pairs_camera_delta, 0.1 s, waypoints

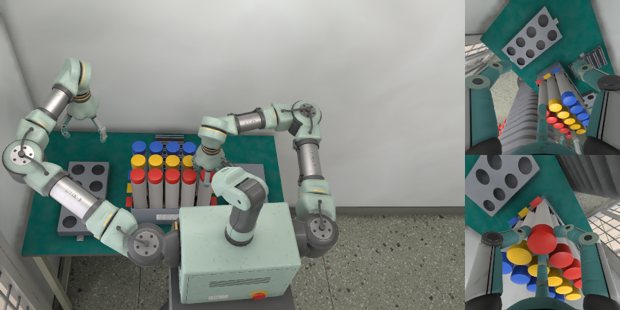R -83 67 1465, -12 59 80, -89 29 -35, 41, tips 0 -29 146, 24 14 146, -25 14 146. L -460 -83 1412, -12 59 80, 6 -80 60, 110, tips 0 63 147, 54 -31 147, -54 -32 147. Base. Camera 2264, 12 -59 -80

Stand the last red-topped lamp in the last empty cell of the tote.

R: position x=-1 y=+3 z=+4 rotation rx=+0.0 ry=-0.3 rz=-0.5 grip=-14 thumb thumb_x=+0 thumb_y=+21 thumb_z=-9 index index_x=-23 index_y=-15 index_z=-12 middle middle_x=+24 middle_y=-15 middle_z=-13 | L: position x=+0 y=+0 z=+0 rotation rx=+0.2 ry=-0.2 rz=-0.6 grip=+1 thumb thumb_x=+0 thumb_y=+0 thumb_z=+0 index index_x=+0 index_y=+0 index_z=+0 middle middle_x=+0 middle_y=+0 middle_z=+0 | base forward=+0 left=+0 turn_left=+0.0
